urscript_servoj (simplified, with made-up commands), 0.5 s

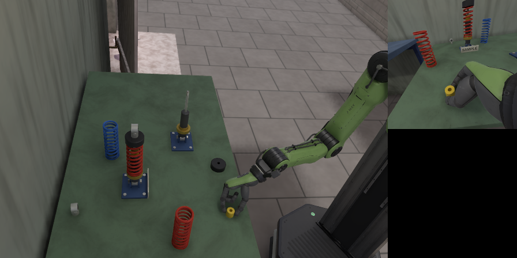R joints 8 4 95 -52 59, 600 -166 19, 45 46 -77, 72 -70 0, 14, tips 15 27 124, 15 67 125, 6 43 74, -10 40 66. Torso joints 648. Base. Camera 1123 253 916, -46 -60 -66, -85 52 11
servoj([0.1448, 0.0664, 1.6665, -0.9026, 1.0362])
rq_move(219)
set_thumb([0.015, 0.027, 0.124])
set_index([0.015, 0.067, 0.125])
set_middle([0.006, 0.043, 0.074])
set_ring([-0.010, 0.040, 0.066])
set_torso([0.648])
set_base([0.000, 0.000, 0.0000])

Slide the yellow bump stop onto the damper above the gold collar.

servoj([0.1444, 0.0659, 1.6666, -0.9016, 1.0364])
rq_move(255)
set_thumb([0.017, 0.051, 0.117])
set_index([0.019, 0.043, 0.118])
set_middle([0.006, 0.043, 0.071])
set_ring([-0.010, 0.040, 0.063])
set_base([0.000, 0.000, -0.0001])
